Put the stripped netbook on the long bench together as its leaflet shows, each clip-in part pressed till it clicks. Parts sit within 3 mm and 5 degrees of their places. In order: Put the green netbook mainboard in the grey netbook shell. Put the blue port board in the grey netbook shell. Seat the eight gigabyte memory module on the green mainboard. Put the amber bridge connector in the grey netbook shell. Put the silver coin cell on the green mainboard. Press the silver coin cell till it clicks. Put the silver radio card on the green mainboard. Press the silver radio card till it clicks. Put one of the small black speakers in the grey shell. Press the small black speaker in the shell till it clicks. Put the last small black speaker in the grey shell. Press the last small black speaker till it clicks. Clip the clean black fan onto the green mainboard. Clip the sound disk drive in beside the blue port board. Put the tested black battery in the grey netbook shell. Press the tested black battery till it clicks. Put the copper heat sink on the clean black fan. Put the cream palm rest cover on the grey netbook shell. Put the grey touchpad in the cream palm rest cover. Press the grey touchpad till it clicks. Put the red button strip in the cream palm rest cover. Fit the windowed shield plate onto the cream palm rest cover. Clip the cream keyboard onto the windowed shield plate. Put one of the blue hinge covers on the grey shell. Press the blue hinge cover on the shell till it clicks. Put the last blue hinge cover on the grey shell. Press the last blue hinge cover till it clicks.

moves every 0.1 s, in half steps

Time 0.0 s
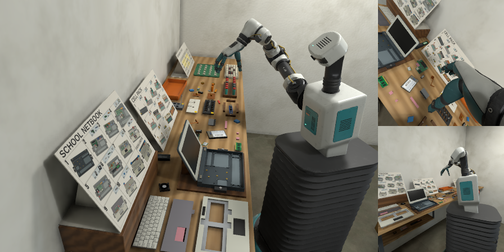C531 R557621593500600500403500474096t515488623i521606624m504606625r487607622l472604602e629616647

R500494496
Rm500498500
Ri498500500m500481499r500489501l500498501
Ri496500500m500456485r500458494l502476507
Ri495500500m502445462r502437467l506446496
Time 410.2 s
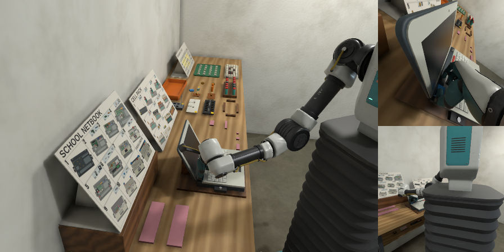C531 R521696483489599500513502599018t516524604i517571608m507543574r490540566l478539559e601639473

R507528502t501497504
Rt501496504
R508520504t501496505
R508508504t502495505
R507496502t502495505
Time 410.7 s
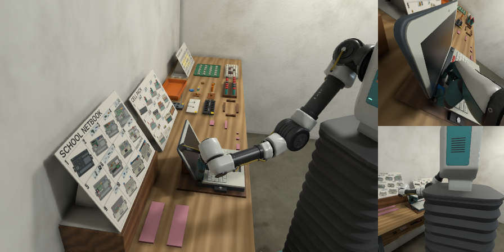C531 R521696483489599499513502599019t516523605i517571608m507543574r490540566l478539559e601640473

R506486500t501496505
R505476496
R505466496
R503466497t500501499
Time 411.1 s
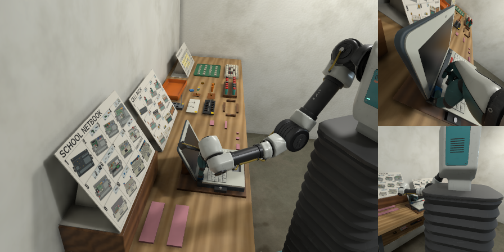C531 R521694484490600501514501599023t517519609i517571608m507543574r490540566l478539559e602640473

R504474499t499503497
R502484499
hold
hold
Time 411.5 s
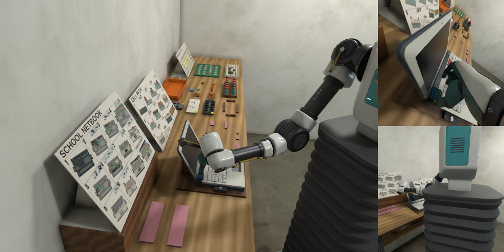C531 R521690483490600501514500599020t516522607i517571608m507543574r490540566l478539559e602640473

hold
R506496498501488502500t500499500i499501500
R507496497501474502500
R513498495501456502500
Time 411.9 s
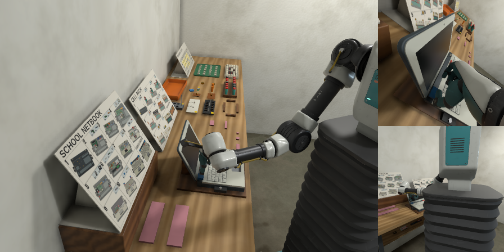C531 R522690483490599501507500600021t516521607i517572608m507543574r490540566l478539559e604642474

R516498496501442502500
R518498496501432502500
R518498496499428503500
R517498494499426503500
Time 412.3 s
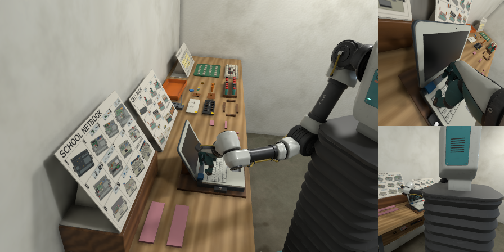C531 R525690482490599495461500592021t516521607i517572608m507543574r490540566l478539559e616648478

R515498494499426503500
R515498494499424503500
R517498494499424503500
R517498494499426503500
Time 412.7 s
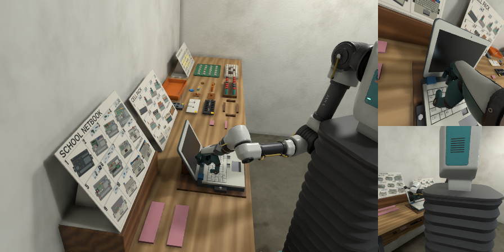C531 R527690481492599490422500562021t516521607i517572608m507543574r490540566l478539559e628652486

R515498494497426503500
R515498494496426501500
R515498494496424501500
R514498493498424501500
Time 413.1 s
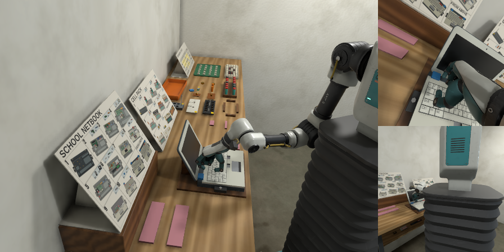C531 R530690480497599486402500518021t516521607i517572608m507543574r490540566l478539559e633653499

R515498494497426499500
R516498496497426499500
R517500506497426499500
R525500531496424500500
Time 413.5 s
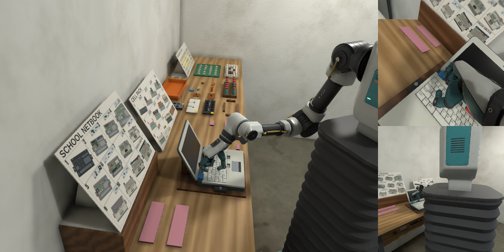C531 R533690480504599485404500470021t516521607i517572608m507543574r490540566l478539559e632650514

R535500560497426497500
R545498586497426497500
R550498599497426497500
R551498607498428494500
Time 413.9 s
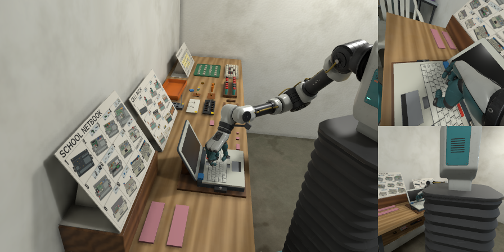C531 R542691496512599488429500429021t516521607i517572608m507543574r490540566l478539559e628634542

R549498610498426494500
R549496610498426494500
R549496608499426496500
R551494609499426496500
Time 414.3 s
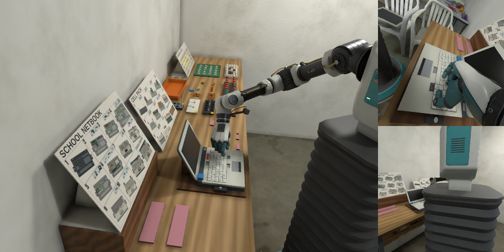C531 R551691517518598495470501405021t516521607i517572608m507543574r490540566l478539559e621616556

R551494609499424496500
R553494608500424494500
R554496610502424493500
R555496608502424495500
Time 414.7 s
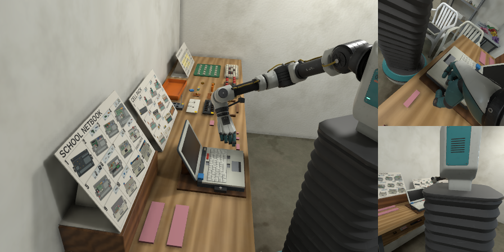C531 R561691537520598504518500402021t516521607i517572608m507543574r490540566l478539559e617613557

R556498609502424495500
R556496609504424494500
R554496606504426494500
R551496596505434496500
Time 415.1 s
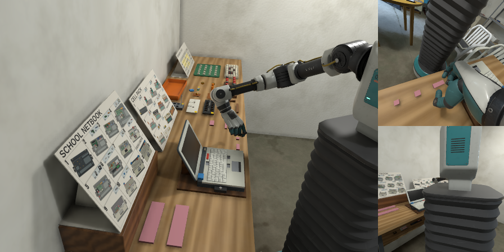C531 R569691555518598513557500418021t516521607i517572608m507543574r490540566l478539559e616613556

R545496579505446496500
R530494551503466497500
R515494522503484497500
hold
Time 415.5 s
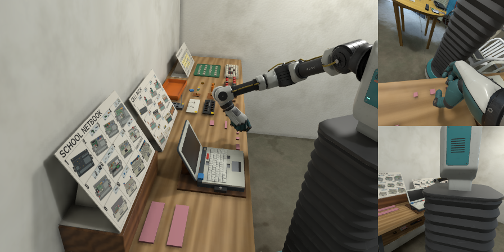C531 R575691566515597518577500436021t516521607i517572608m507543574r490540566l478539559e617612557

hold
hold
hold
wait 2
B498499501
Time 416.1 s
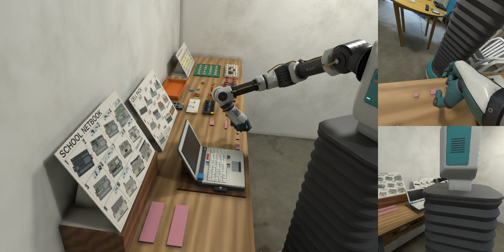C531 R575691566516597519576500435021t516521607i517572608m507543574r490540566l478539559e617613557

B497498502
B496496503
B495495503
B493494504
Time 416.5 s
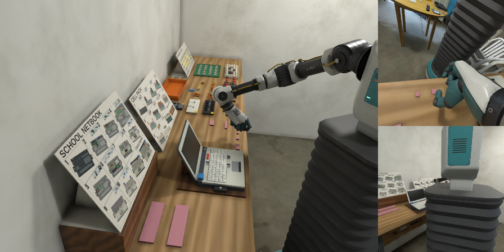C531 R575691568516597519577500436021t516521607i517572608m507543574r490540566l478539559e617613559

B492494505
B491493506
B489492507
B488490507
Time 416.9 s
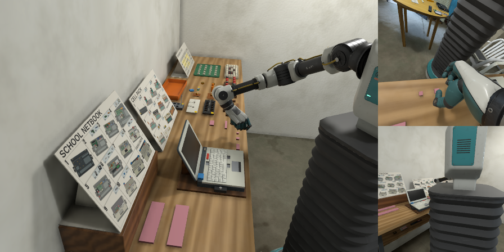C531 R576691570515597519578500437021t516521607i517572608m507543574r490540566l478539559e618613562

B487489508
B486489509
B484488510
B483486510
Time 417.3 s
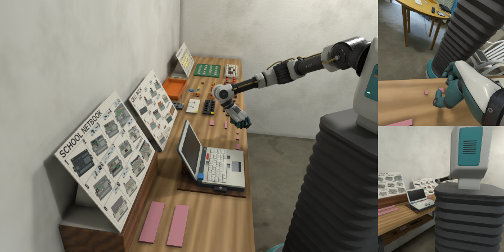C531 R576691574515597520579500439021t516521607i517572608m507543574r490540566l478539559e619613567

B483485511
B481485512
B480484512
B479483513
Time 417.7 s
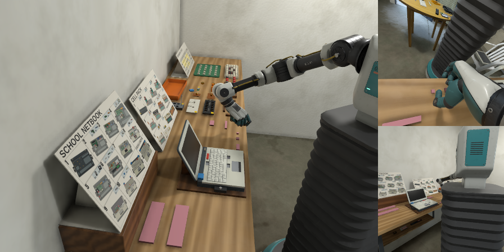C531 R577691581514597520582500442021t516521607i517572608m507543574r490540566l478539559e620613574

B478482514
B477481515
B476480514
B475479515
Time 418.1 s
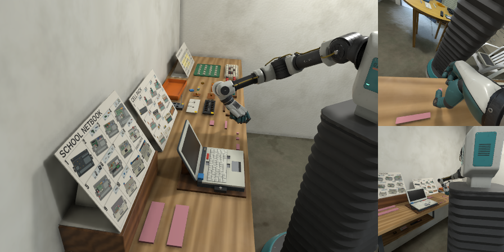C531 R577691588513597521584500446021t516521607i517572608m507543574r490540566l478539559e620613583

B474479516
B473478517
B472477518
B472477518
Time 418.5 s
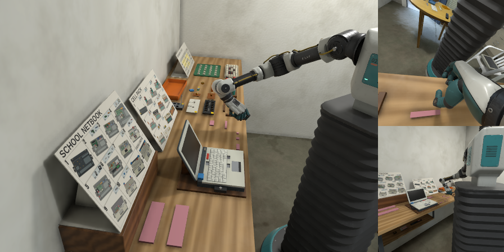C531 R577691596512597521587500450021t516521607i517572608m507543574r490540566l478539559e621613594

B471476518
B470475519
B469474520
B469474520
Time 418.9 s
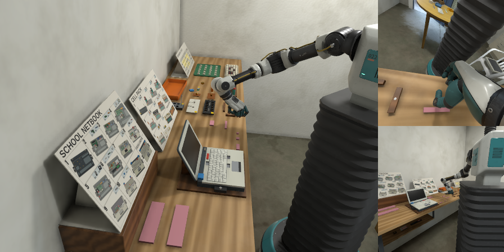C531 R577691606511597522589500455021t516521607i517572608m507543574r490540566l478539559e620613605

B468473520
B467472521
B466472521
B465472521
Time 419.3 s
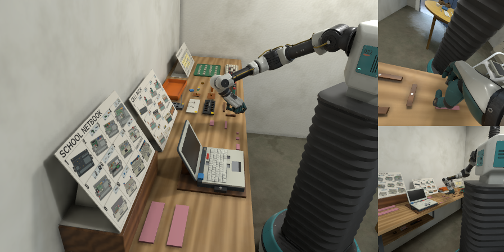C531 R576691616510597523592500460021t516521607i517572608m507543574r490540566l478539559e619613618

B465471522
B465470522
B465470522
B464470523
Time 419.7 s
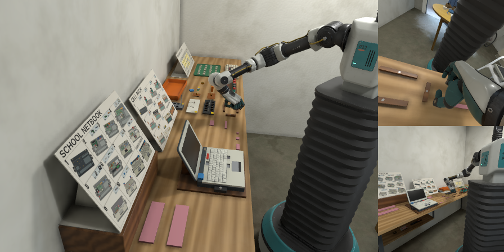C531 R574691627508597523594500466021t516521607i517572608m507543574r490540566l478539559e617613632

B463469524
B463469524
R502496499 B463469523
B462469523
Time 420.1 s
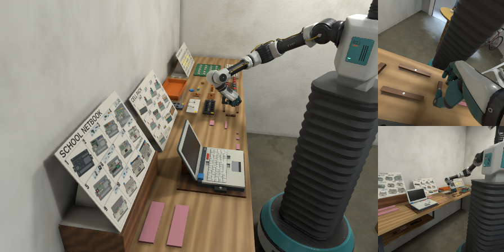C531 R572691639506597524596500473021t516521607i517572608m507543574r490540566l478539559e614613646

B462469524
B462468524
B462468524
B461468524
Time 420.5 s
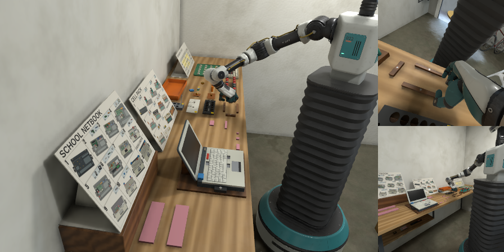C531 R568691650505597524598500479021t516521607i517572608m507543574r490540566l478539559e610613660

B461468525
B462468524
B462468524
B462468524
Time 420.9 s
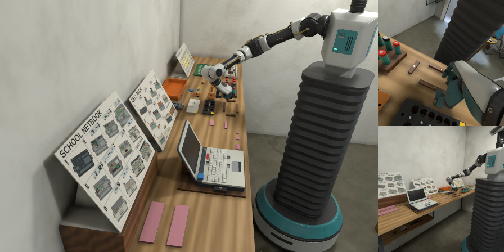C531 R564691661503597524599500486021t516521607i517572608m507543574r490540566l478539559e605613674

B462468524
B462468524
B462468524
B463469524
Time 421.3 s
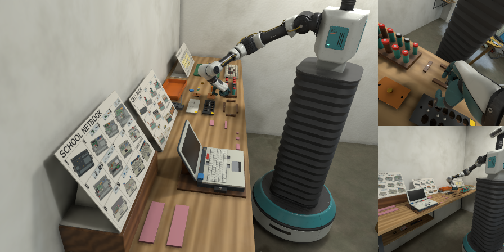C531 R559691672501597524600500493021t516521607i517572608m507543574r490540566l478539559e599613688

B463470523
B463470523
B463469523
B464470523
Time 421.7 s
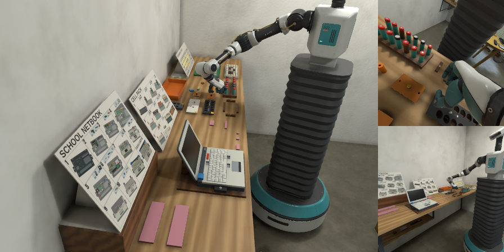C531 R554691682500597525600500500021t516521607i517572608m507543574r490540566l478539559e593613700

B465471522
B465471522
B465471522
B465471522
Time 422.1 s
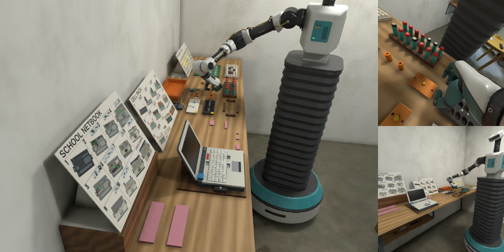C531 R548691691498597525600500506021t516521607i517572608m507543574r490540566l478539559e586613712

B467472521
B468473520
B468473520
B468474520
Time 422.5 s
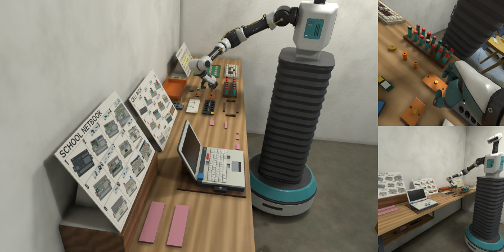C531 R542691699497597524599500512021t516521607i517572608m507543574r490540566l478539559e578613723

B469474519
B470475519
B471476518
B472477518
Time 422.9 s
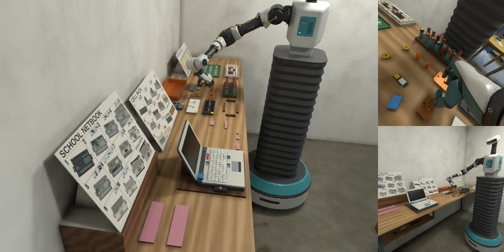C531 R536691707495597524598500517021t516521607i517572608m507543574r490540566l478539559e571613732

B473478517
B474478517
B474478516
B476480515
